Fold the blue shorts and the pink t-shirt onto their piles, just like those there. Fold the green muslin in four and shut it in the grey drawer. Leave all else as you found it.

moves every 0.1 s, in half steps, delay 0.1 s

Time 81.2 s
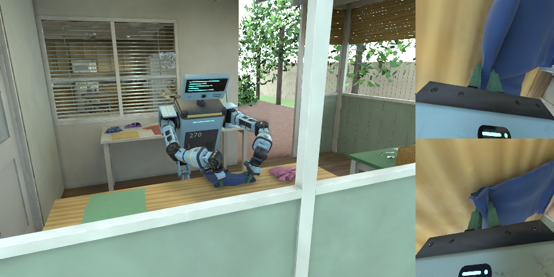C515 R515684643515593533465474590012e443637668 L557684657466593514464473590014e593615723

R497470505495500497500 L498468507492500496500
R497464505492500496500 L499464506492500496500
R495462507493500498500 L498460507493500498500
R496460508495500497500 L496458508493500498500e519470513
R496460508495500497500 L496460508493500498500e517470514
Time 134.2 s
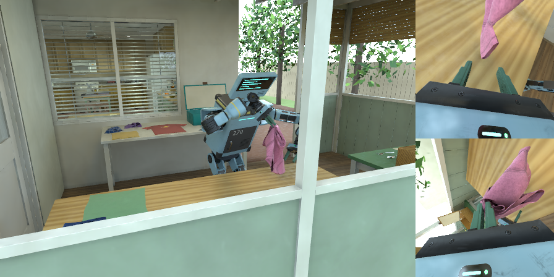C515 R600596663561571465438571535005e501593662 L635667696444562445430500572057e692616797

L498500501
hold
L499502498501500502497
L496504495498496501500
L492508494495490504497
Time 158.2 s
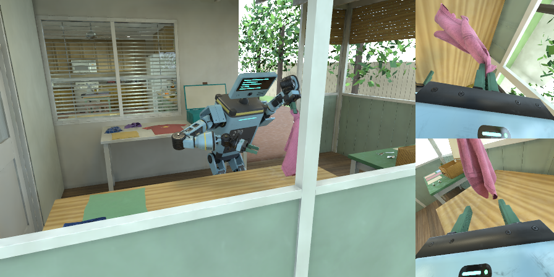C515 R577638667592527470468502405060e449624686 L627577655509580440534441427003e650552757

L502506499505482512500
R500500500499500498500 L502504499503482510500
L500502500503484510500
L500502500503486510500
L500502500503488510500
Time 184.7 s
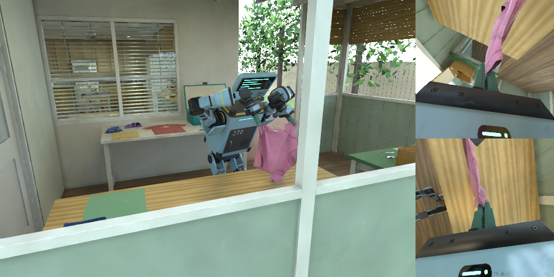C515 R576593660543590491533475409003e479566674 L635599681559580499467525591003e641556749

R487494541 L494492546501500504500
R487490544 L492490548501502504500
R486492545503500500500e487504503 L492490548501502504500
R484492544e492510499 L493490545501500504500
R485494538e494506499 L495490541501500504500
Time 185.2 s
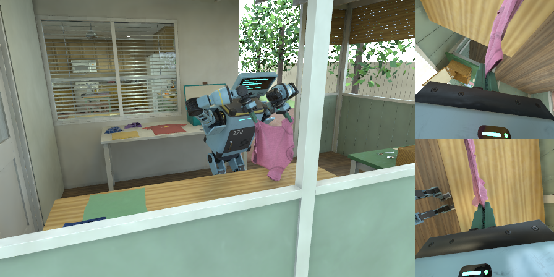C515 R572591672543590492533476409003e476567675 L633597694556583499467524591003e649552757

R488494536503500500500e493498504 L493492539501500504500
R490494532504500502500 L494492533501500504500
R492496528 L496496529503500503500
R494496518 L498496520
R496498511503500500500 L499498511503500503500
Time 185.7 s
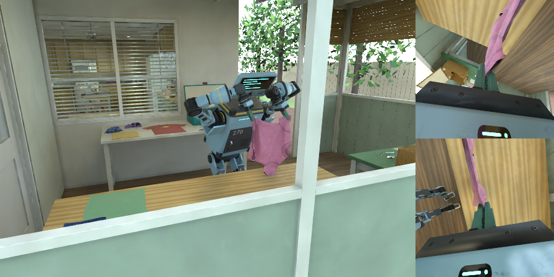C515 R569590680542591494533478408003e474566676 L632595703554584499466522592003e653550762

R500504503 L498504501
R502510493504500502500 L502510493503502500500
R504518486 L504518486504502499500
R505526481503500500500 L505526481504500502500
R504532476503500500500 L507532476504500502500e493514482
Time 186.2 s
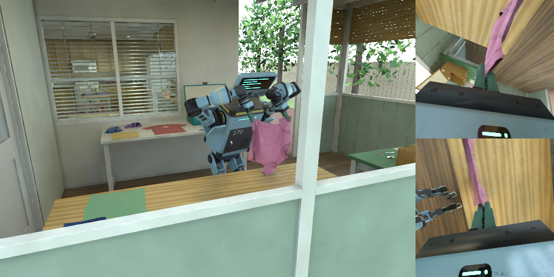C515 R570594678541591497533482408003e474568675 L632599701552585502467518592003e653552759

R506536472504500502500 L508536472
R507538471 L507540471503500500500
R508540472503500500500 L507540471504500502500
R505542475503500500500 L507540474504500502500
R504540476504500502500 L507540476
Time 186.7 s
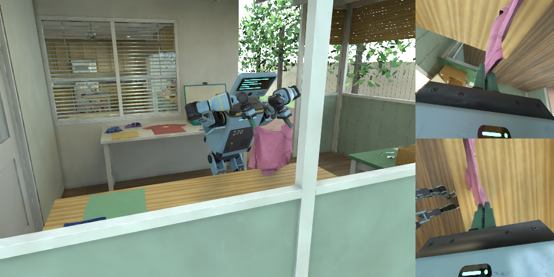C515 R571604670540592500534485407003e475574672 L634609693551586505466515593003e651558753

R504538476504500502500 L505540478503500500500
R505540478503500500500e502510496 L506540479504500502500
R503544479503500500500e499506498 L505542478504500502500
R502548480504500502500e502510496 L503546479
R503552479504500502500 L503548479504502502500
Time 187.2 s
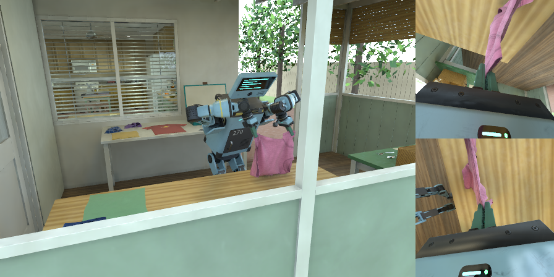C515 R572616664538592503534489407003e476578670 L636621687551586508466511593003e650566747

R505552478503500500500 L503550479
R503552479503500500500 L503550479504500502500e489528480
R503552482504500502500 L503548479e486526480
R502550483 L502546480503500500500e489528483
R502546483503500500500 L502544483e489528483
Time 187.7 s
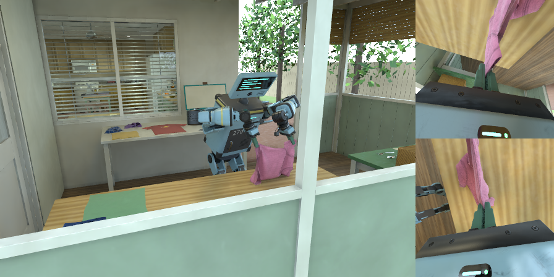C515 R573631658537593506534492406003e477583668 L637634681550586511466508594003e647574742

R502542483 L502538483501500502500
R501538486503500500500 L501534486503500503500
R502526490 L501526489
R502522493501500502500 L502524493503500500500
R502512496 L502512496
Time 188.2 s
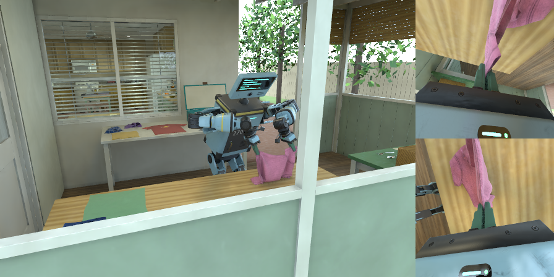C515 R574640655537593508534495406003e479588667 L637643678548587513466505594003e645581739

hold
hold
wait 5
B504500497
B516500489
R500502497 B531499479
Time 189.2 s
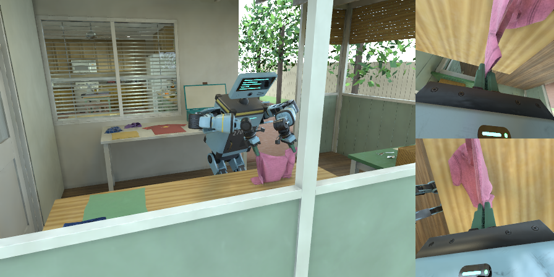C515 R573640654537593507534494406003e479588665 L637643677549586512466506594003e646581735

R504506492503500500500 B543497470
B552496464
R499502496 B556496461
B556496460
B550497464
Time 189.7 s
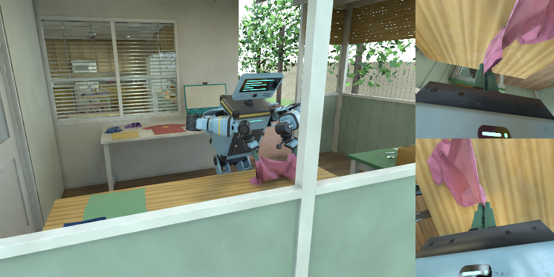C515 R568641628538593504521495402003e474588651 L633644642550586507478505598003e649581697

B541498471
B528498480
B514499490
hold
hold
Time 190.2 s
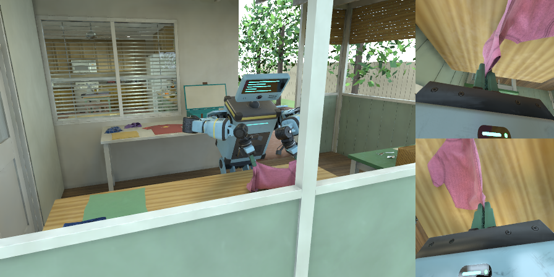C515 R562641611538593501513496401003e472588644 L629644620550586503486505599003e649581679

hold
hold
hold
hold
hold
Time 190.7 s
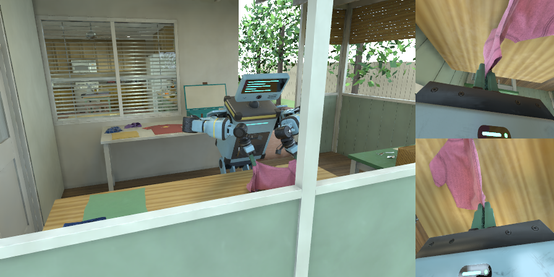C515 R562641612538593501514495401003e472588645 L629644622550586503486505599003e649581679

hold
hold
hold
hold
hold
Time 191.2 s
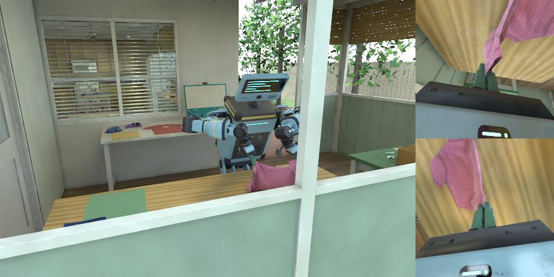C515 R562641613538593501514495401003e472588645 L629644622550586502486505599003e649581679

hold
hold
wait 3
R500490503 L500488503
R499478506497500500500 L499476508
R498468507 L499468511497498500500
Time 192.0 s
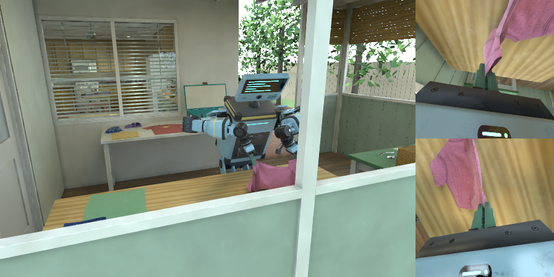C515 R562638613538593500513494401003e471587645 L629641622550586502486505599003e650579680

R498462510497498500500 L497464513
R498458510 L496458514497498500500
R498456510497498500500 L497454515497498500500
R497452513497498500500 L498450517497498500500
R499450514497498500500 L498448517497498500500e504462517
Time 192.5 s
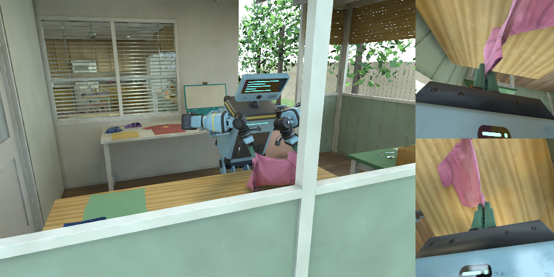C515 R561627616538592498515492402003e470583647 L628629626550586501484508598003e653573683

R499448514496498501500 L497448518496498498500e499454521
R497450513496498501500 L497448518496498498500e496450524
R499450514496498498500 L498448520497498500500e498456523
R499452514496498498500 L498452520497498500500e504466520
R499456514497498500500 L498456520497498500500
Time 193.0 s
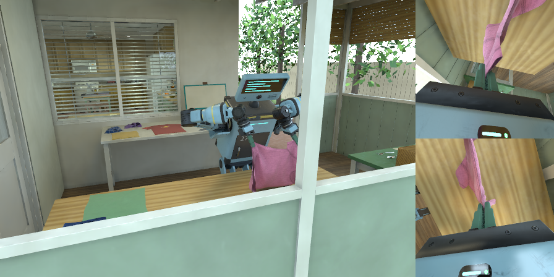C515 R561613620539592495517488402003e469578649 L627615632551586498483512598003e652561689

R500458513497498500500 L498456520497498500500
R500462513497498500500 L498462520497498500500
R498464517497498500500 L499462521496498498500
R500464518496498498500 L499462524496498498500
R501462520496496498500 L499462527497496500500
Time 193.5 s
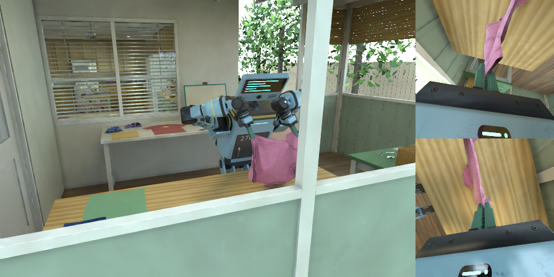C515 R561602624540592493519484403003e469574651 L627604638552585496481516597003e654554693

R501464520497496500500e500480510 L500464528497496500500e505474522
R502464519497498500500 L500464528497498500500e505472525
R501466520497498500500 L502466527497498500500
R502468522497496500500 L500470526497496500500
R502472519496496498500 L501472523497496500500
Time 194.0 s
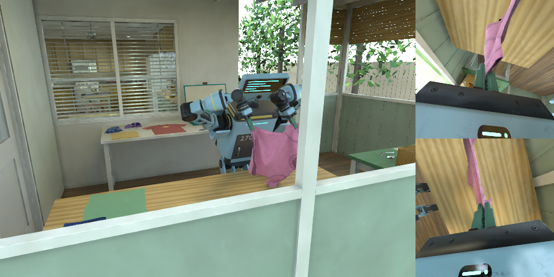C515 R561592630540591492522481404003e470569653 L627595645552585495478519596003e656548699

R501476514497498500500 L499474521497498500500
R502480512 L500480518
R503484510497500500500 L500486513499498498500
R501492504 L502492506
hold
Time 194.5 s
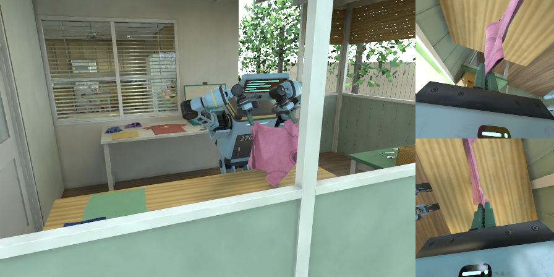C515 R562587633541591490523479405003e470567654 L627590649553585495476520595003e657546702

hold
R500500500
hold
hold
B499500500
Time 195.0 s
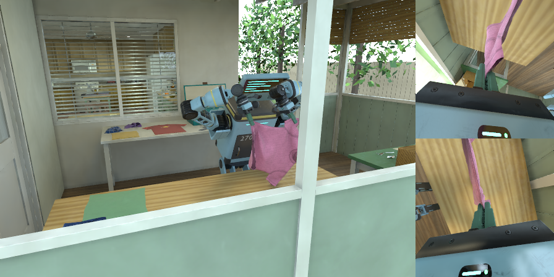C515 R561587633541591490523479405003e470567654 L627590649553585495476520595003e657546702

B494500500
B485501500
B475501500
B464501500
B455502500
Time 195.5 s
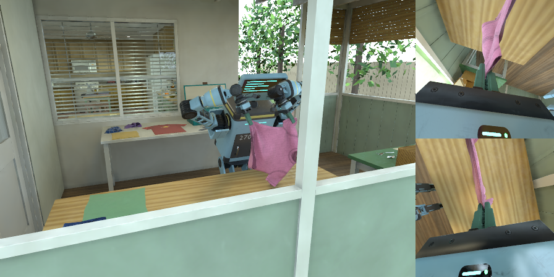C515 R559587643541591490523479405003e467567663 L624590659553585495476520595003e654546712

B448502500
B442502501
B437503501
B435503500
B434503500
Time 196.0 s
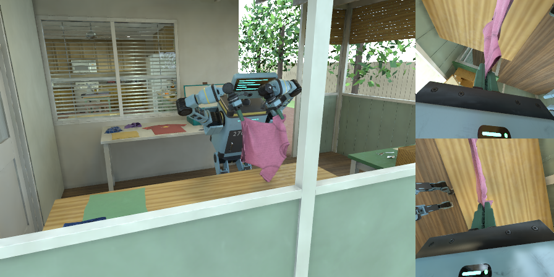C515 R549587674541591490523479405003e457567694 L614590690553585495476520595003e645546743

B436503500
B438503500
B442502500
B449502501
B456502500
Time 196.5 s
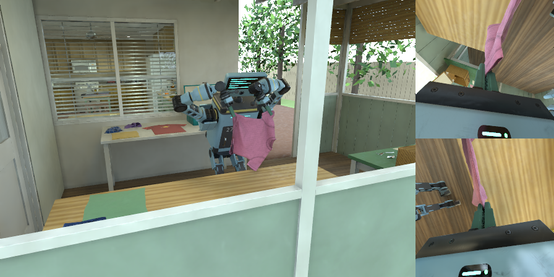C515 R539587707541591490523479405003e447567726 L604589723553585495476521595003e635546775

B464501500
B474501500
B485501500
L501502494 B494500500
hold
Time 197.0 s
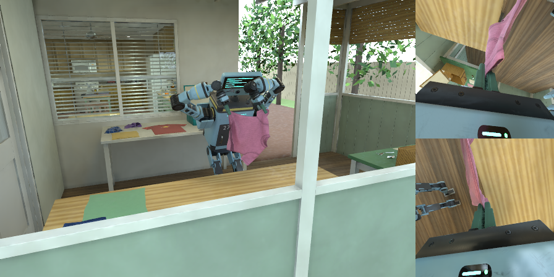C515 R535587718541591490523479405003e443567738 L600589735553585495476521595003e631546787

hold
hold
hold
hold
hold
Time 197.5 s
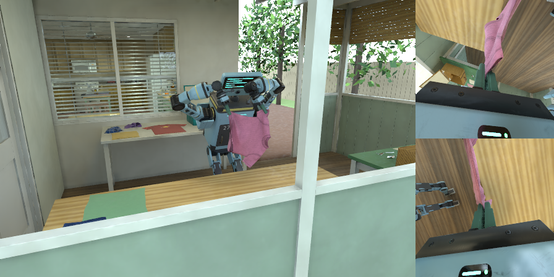C515 R535587718541591490523479405003e443567738 L600590734553585495476520595003e631546787

hold
hold
hold
hold
hold
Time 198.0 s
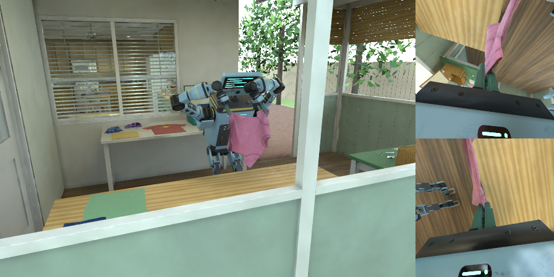C515 R535587718541591490523479405003e443567738 L600590734553585495476520595003e631546787

hold
hold
hold
hold
hold
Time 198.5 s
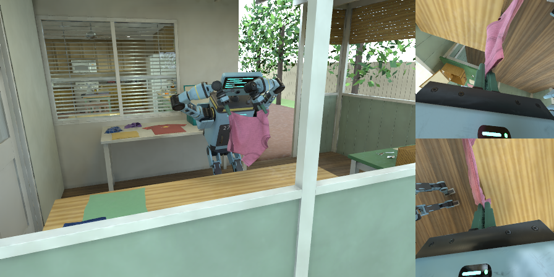C515 R535587718541591490523479405003e443567738 L600590734553585495476520595003e631546787

hold
hold
hold
hold
hold
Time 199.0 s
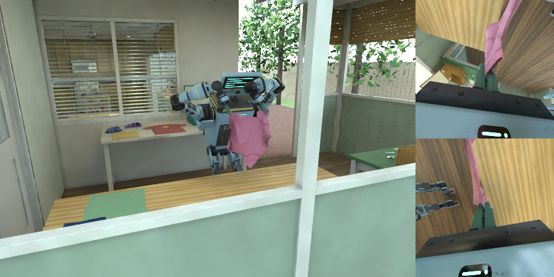C515 R535587718541591490523479405003e443567738 L600590734553585495476520595003e631546787

hold
hold
hold
hold
hold
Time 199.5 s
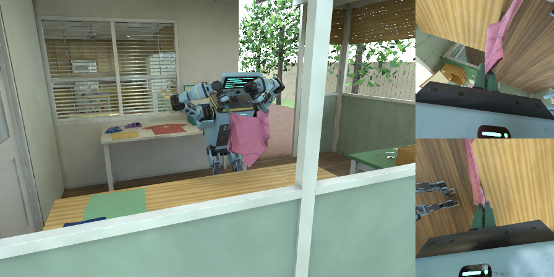C515 R535587718541591490523479405003e443567738 L600590734553585495476520595003e631546787

hold
hold
hold
hold
hold
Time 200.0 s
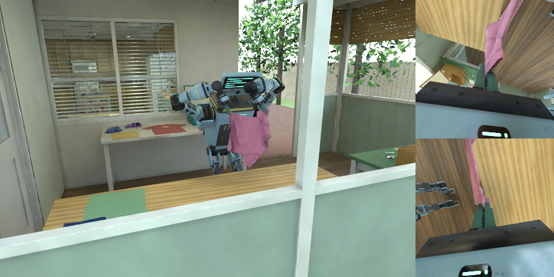C515 R535587718541591490523479405003e443567738 L600590734553585495476520595003e631546787

hold
hold
hold
hold
hold
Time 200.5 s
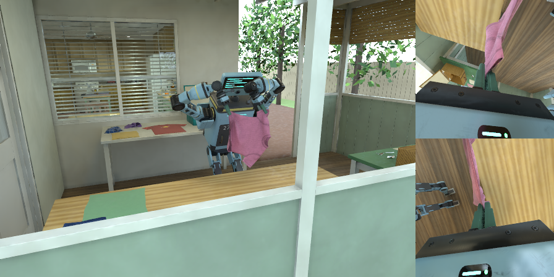C515 R535587718541591490523479405003e443567738 L600590734553585495476520595003e631546787

hold
hold
hold
hold
hold
hold
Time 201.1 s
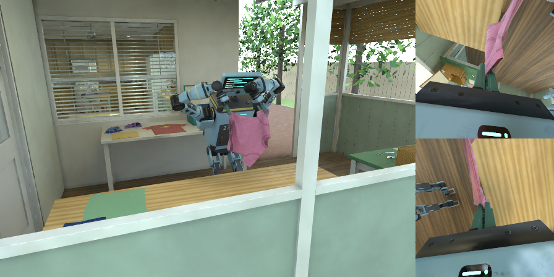C515 R535587718541591490523479405003e443567738 L600590734553585495476520595003e631546787

hold
hold
hold
hold
hold
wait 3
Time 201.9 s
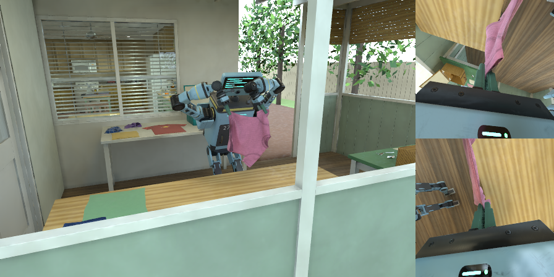C515 R535587718541591490523479405003e443567738 L600590734553585495476520595003e631546787

hold
hold
hold
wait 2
R500514503 L498514501
R497530505501500502500 L498528504503500500500
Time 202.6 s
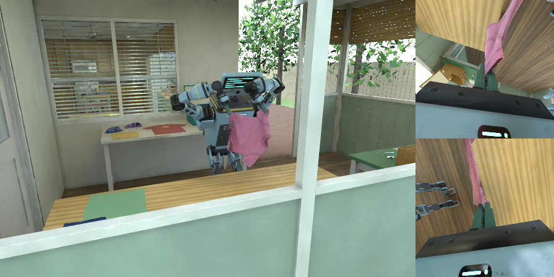C515 R535588718541591490523479405003e443568738 L600591734553585495476520595003e631546787

R496542508504500502500 L499538506
R496546511504502502500 L498544507504502502500
R496554511504502502500 L498552507504502502500
R495560512504500502500 L498556507504502502500e507516489
R495564512504502502500 L496562508506502501500
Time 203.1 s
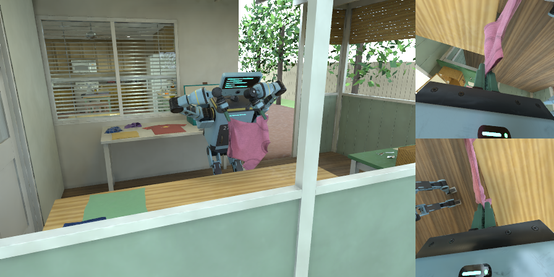C515 R534602721539592493523483404003e440574737 L600604736552585498477516596003e633551783

R495566512505502503500 L495562509504502502500
R495570512507500502500e487522500 L496566508504502502500
R495570512506502501500 L499566508506500501500
R495568512504502502500 L498566507506500501500
R495566509505500503500 L497564505504502502500e502526483
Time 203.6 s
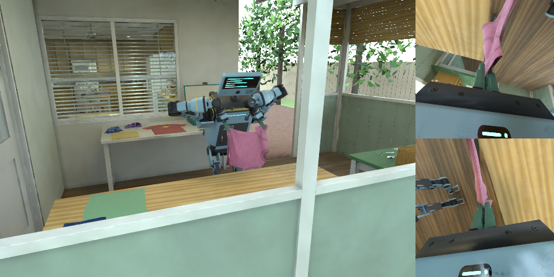C515 R533621724537593497521488403003e437580737 L599622738552586501478512597003e635558778

R498566507505502503500 L498564504504502502500e500524484
R498562504504502502500 L500560503504502502500e502528483
R498560501 L500560500504502502500e500530482
R500560500504502502500 L502560499504502502500e499530483
R500562500504502502500 L500562497504502502500
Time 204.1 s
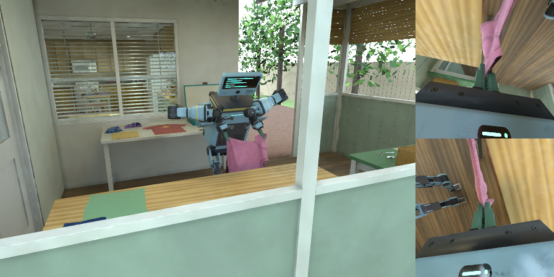C515 R532639725535594500520493402003e437586735 L599639739550586504480508598003e635566773

R502564499504502502500 L502564496504502502500
R502564499503502503500 L502564493503502500500
R500566497503502503500 L502566493503502500500
R502564496504502502500e510518490 L504564492504502502500e492536484
R502562496504502502500e510516490 L504562492504502502500
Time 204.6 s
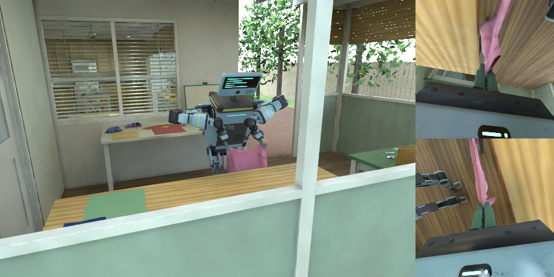C515 R533658724532595503519497402003e440593732 L600657737550587506481503598003e634577768

R502558496e512520490 L504560492503502500500
R502554496503502500500e511522491 L504556492503502500500
R502548496503502500500e509520492 L501550492
R502546499503502503500e512518490 L501546494503502500500
R500534497e509508492 L503534495
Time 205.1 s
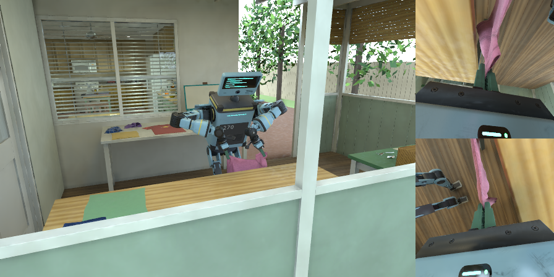C515 R533672723531595505517499402003e443598729 L600672735550586508483501598003e631586765

R500526497e505512496 L503528497
R500512500e502506499 L500514497
R500504500
hold
R500500500502500499500
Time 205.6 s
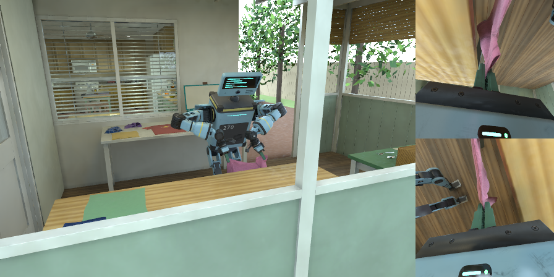C515 R533676722530595505517499401003e444600728 L601676734549587508483501599003e631589764

hold
hold
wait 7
R502506496 L502506496
R504514492 L504514492
R505520488 L505520488
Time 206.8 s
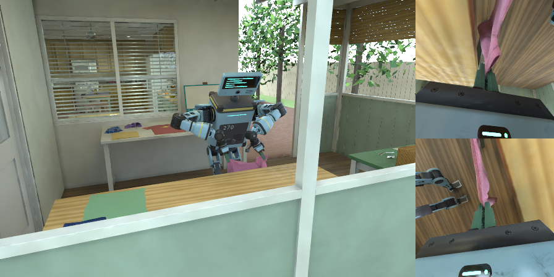C515 R533677722531595505517500401003e444601728 L601677734549587508483500599003e630590764

R506522485 L506522485
R506520485 L504520483
R506514482 L506516482
R508508478 L508508478
R511504476 L509504477
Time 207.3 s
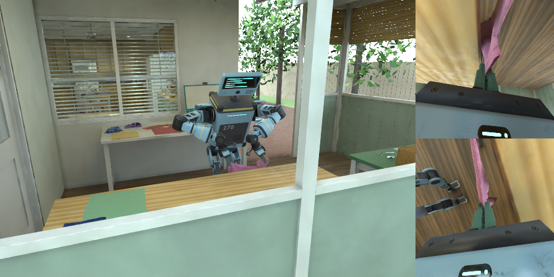C515 R535682717531595505517500401003e447603726 L603682729549587508483500599003e629594763

R512504470500500503500 L510504471
R511504466 L512504464
R514502463 L514502460
R514502460500500503500e528498487 L514502460
R514502457e528494487 L513502459500500500500
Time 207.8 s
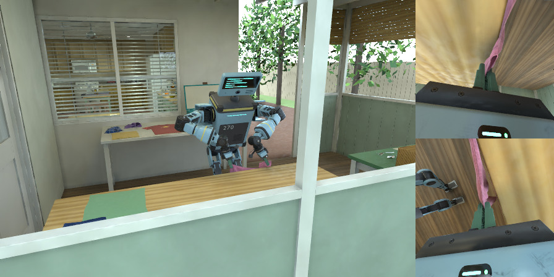C515 R538683708529595505517500402003e454603723 L606683720549587509483500598003e627598762

R516502456500500503500 L516502456
R514502457 L515502459
R514502460497502503500 L512502461e478510495
R512502464497502503500 L512500464
R509502470500500503500 L510500468
